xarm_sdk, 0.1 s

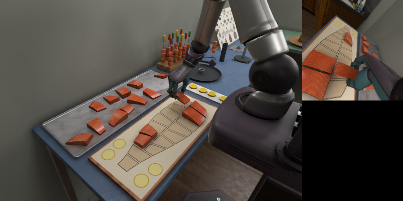R 391 -86 82, 1 0 -100, 26 97 0, 30, tips 15 23 125, 23 67 125, 7 69 126, -10 41 61, -21 40 55. Base. Camera 21 580 571, 51 -64 -57, -77 -63 2
arm.set_servo_cartesian([390.6, -85.9, 81.5, -180.0, 0.7, 165.2])
arm.set_gripper_position(269)
arm.move_thumb(14.7, 22.7, 124.7)
arm.move_index(23.4, 67.2, 125.5)
arm.move_middle(6.6, 68.9, 125.8)
arm.move_ring(-9.6, 40.8, 61.2)
arm.move_little(-21.3, 40.1, 55.3)
base.move(0.0, 0.0, 0.0)

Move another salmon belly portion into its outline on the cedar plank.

arm.set_servo_cartesian([334.7, -26.1, 81.1, -180.2, 0.2, 166.9])
arm.set_gripper_position(140)
arm.move_thumb(15.0, 29.0, 123.8)
arm.move_index(22.9, 63.7, 124.7)
arm.move_middle(6.5, 66.3, 125.1)
arm.move_ring(-9.7, 40.6, 61.7)
arm.move_little(-21.0, 40.1, 55.2)
base.move(-0.1, -0.1, 0.0)
